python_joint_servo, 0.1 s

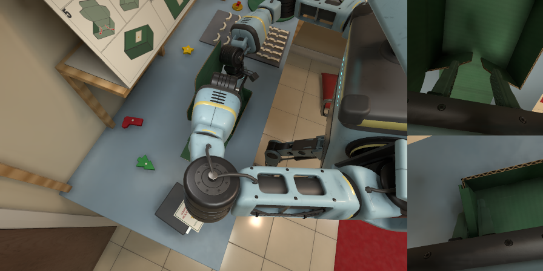R joints 103 30 -100 101 -79 83 -107, 374 -112 18, -43 3 -90, 6 100 0, 9. L joints 118 28 -106 110 -93 75 -11, 434 88 78, 1 -1 -100, -100 7 -1, 51. Torso joints 422. Base. Camera 369 444 726, 12 -40 -91, -93 -38 5
right.servo_j([1.795, 0.524, -1.753, 1.763, -1.376, 1.446, -1.873])
right.gripper.move(0.009)
left.servo_j([2.052, 0.482, -1.842, 1.922, -1.623, 1.314, -0.200])
left.gripper.move(0.051)
torso.move(0.422)
base.move(0.000, 0.000, 0.000)

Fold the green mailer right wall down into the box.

right.servo_j([1.776, 0.517, -1.751, 1.724, -1.333, 1.463, -1.907])
right.gripper.move(0.008)
left.servo_j([2.087, 0.609, -1.835, 1.993, -1.593, 1.347, -0.244])
left.gripper.move(0.013)
torso.move(0.421)
